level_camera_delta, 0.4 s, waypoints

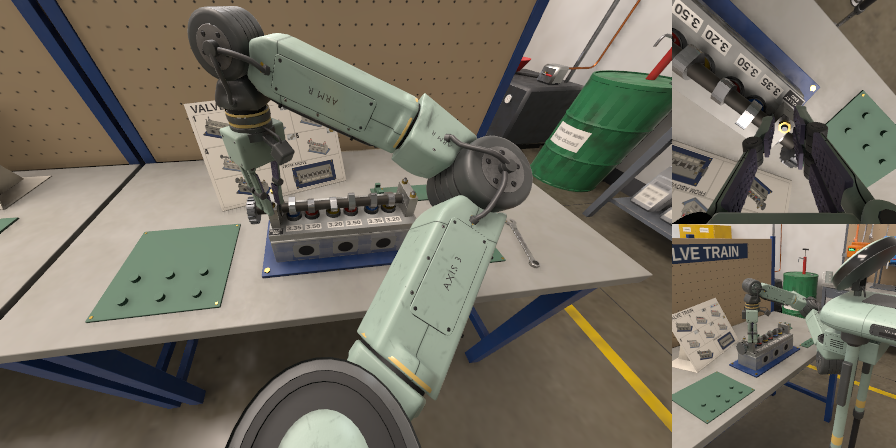R -131 283 354, 0 100 0, -67 0 -74, 21. Base. Head -7 45. Camera 460, 0 70 71, 100 0 0

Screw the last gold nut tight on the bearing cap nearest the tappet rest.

R500500501500500500488 B500500500 E500500
